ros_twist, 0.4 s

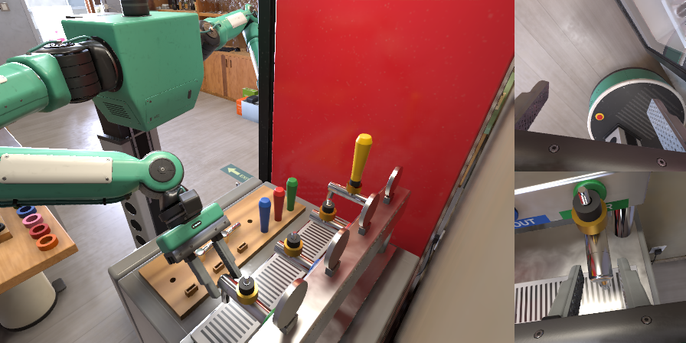R 588 -410 1015, 67 -16 -72, -24 -97 0, 38. L 245 481 832, 1 -1 -100, 48 -88 1, 110. Base. Camera 779 -649 1431, -39 74 -55, 88 47 -1

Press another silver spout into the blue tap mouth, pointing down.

right_twist: {linear: {x: -0.022, y: 0.004, z: 0.024}, angular: {x: -0.01, y: -0.02, z: 0.00}}
right_gripper: {position: 0.038}
left_twist: {linear: {x: 0.000, y: 0.000, z: 0.000}, angular: {x: 0.00, y: 0.00, z: 0.00}}
left_gripper: {position: 0.110}
cmd_vel: {linear: {x: -0.001, y: 0.000}, angular: {z: -0.002}}
